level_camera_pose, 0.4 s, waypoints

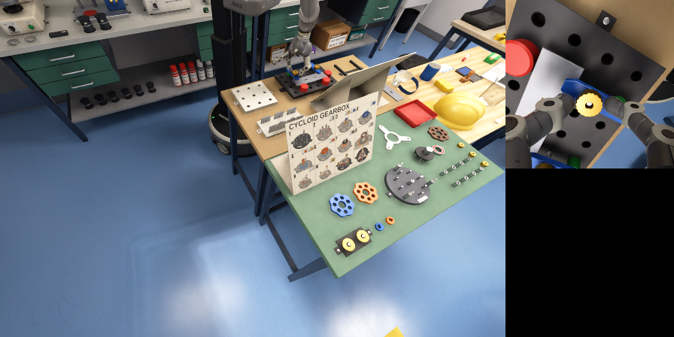R 265 684 1083, 0 100 0, -80 0 60, 34, tips 0 -30 176, 30 124 157, 0 27 178, -30 125 157. Base. Camera 1588, 3 84 54, 100 -4 0
R566671521500600500420500560034t500500500i500500500m500500500r500500500 B500500500

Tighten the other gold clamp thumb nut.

R566671521500600500420500560012t500512497i500494505m500483495r500496503
